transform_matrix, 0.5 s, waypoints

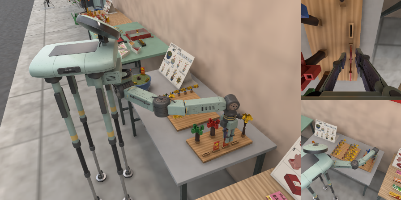R 801 -340 97, 0 0 -100, 33 -94 0, 26. Base. Camera 372 -1325 1070, 1 83 -56, 99 -7 -8
matrix: 0.945 0.328 -0.001 0.801 0.328 -0.945 0.001 -0.340 -0.001 -0.001 -1.000 0.097; gripper: 0.026
base: 0.000 0.000 0.000

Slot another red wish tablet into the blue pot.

matrix: 0.944 0.330 -0.002 0.801 0.330 -0.944 0.000 -0.340 -0.001 -0.001 -1.000 0.082
